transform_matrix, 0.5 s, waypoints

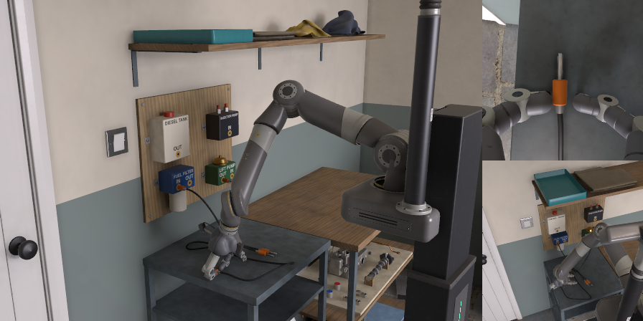R 529 300 806, 31 0 -95, 15 -99 5, 22, tips 0 -23 157, 30 124 157, 0 22 160, -30 122 159. Camera -529 1396 1600, 63 -73 -26, -76 -65 -1
matrix: 0.939 0.153 0.309 0.529 0.161 -0.987 0.001 0.300 0.305 0.049 -0.951 0.806; gripper: 0.022; thumb: 0.000 -0.023 0.157; index: 0.030 0.124 0.157; middle: 0.000 0.022 0.160; ring: -0.030 0.122 0.159

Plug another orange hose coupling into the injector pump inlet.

matrix: 0.938 0.151 0.312 0.532 0.159 -0.987 -0.001 0.300 0.308 0.050 -0.950 0.799; gripper: 0.025; thumb: 0.000 -0.026 0.160; ring: -0.030 0.126 0.156
